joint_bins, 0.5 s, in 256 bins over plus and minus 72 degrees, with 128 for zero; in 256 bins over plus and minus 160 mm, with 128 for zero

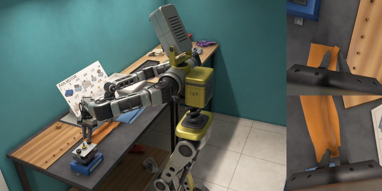R joints 70 -10 -80 59 -108 76 -22, 454 159 27, 1 26 -97, 100 -2 0, 26. L joints 86 54 -104 91 75 -82 -52, 470 356 27, 0 26 -97, 100 -2 0, 26. Torso joints 427. Base. Camera -476 1312 970, 44 -76 -47, -88 -47 -7

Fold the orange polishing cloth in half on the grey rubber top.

131 124 130 115 131 128 119 59 128 122 130 118 130 127 123 61 128 128 128 128
